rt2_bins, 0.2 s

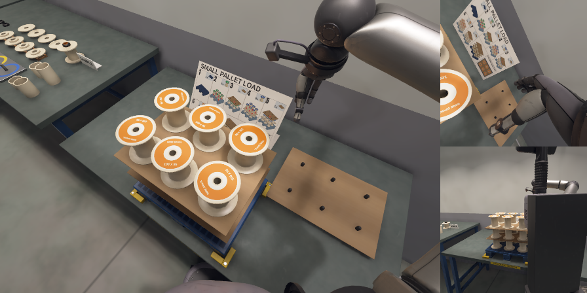R 462 -149 436, -33 4 -94, 90 -28 -33, 81, tips 12 -13 102, 18 91 103, 3 91 104, -11 92 101. Base. Camera 123 3 757, 57 4 -82, 7 -100 0

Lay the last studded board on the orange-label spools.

0 129 120 121 128 128 128 0 128 128 128 128 128 128 128 128 128 128 128 128 128 128 128
